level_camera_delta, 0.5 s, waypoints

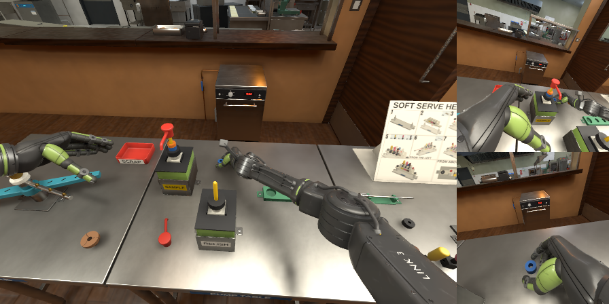R -28 572 561, -62 73 28, 41 0 91, 23, tips 15 20 124, 15 73 126, 6 43 74, -10 40 66, -22 39 60. L -302 321 320, 76 64 11, 15 0 -99, 96, tips 15 12 123, 21 -106 124, 4 -106 125, -13 -107 122, -28 -104 102. Base. Head 11 43. Camera 1437, 0 68 73, 100 0 0

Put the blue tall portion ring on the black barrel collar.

R500499500500500501485t500510501i500488500m500500500r500500499l500500500 L500500500500498500500 B500501500
